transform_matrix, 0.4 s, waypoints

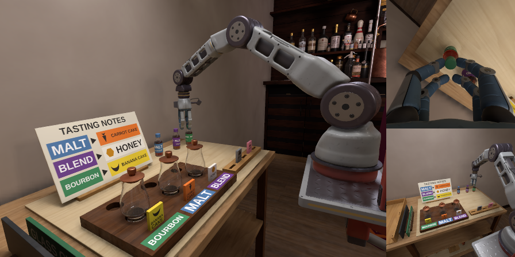R 969 -173 108, 0 -1 -100, -68 73 -1, 17, tips 18 -16 146, 18 17 146, -18 10 144, -18 -10 144. Base. Camera 361 754 336, 51 -84 -21, -86 -51 -3
matrix: -0.734 -0.679 0.003 0.969 -0.679 0.734 -0.005 -0.173 0.001 -0.006 -1.000 0.108; gripper: 0.017; thumb: 0.018 -0.016 0.146; index: 0.018 0.017 0.146; middle: -0.018 0.010 0.144; ring: -0.018 -0.010 0.144
base: 0.000 0.000 0.000

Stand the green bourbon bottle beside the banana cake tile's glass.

matrix: -0.740 -0.672 0.007 0.968 -0.672 0.740 0.001 -0.171 -0.006 -0.004 -1.000 0.118; gripper: 0.002; thumb: 0.018 -0.001 0.139; index: 0.018 -0.005 0.136; middle: -0.018 -0.005 0.137; ring: -0.018 0.005 0.137
